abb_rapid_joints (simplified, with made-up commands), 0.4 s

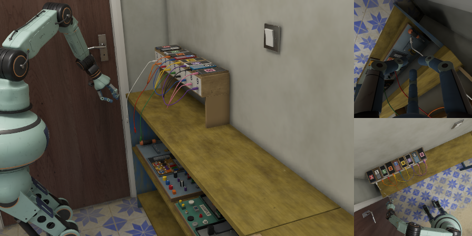R joints -49 59 82 -66 32 100, 469 432 770, 49 -4 -87, 87 8 49, 25, tips 0 -20 147, 18 10 147, -17 10 147. Torso joints 277. Base. Camera -34 -1595 1460, 37 85 -37, 91 -41 -5
MoveAbsJ [-48.9,58.6,82.3,-65.6,32.0,100.3], v10, fine, tool0;
g_MoveTo 24.9;
Set_thumb [0.0,-20.4,146.5];
Set_index [18.0,10.3,146.8];
Set_middle [-17.3,10.4,146.9];
Set_torso [276.8];
Set_base [0.0,0.0,0.0];

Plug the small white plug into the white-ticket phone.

MoveAbsJ [-46.6,64.9,76.2,-63.3,29.2,104.8], v150, fine, tool0;
g_MoveTo 24.8;
Set_thumb [0.0,-20.6,146.8];
Set_index [18.0,10.0,147.2];
Set_middle [-17.6,10.7,147.2];
Set_base [0.1,0.0,0.0];
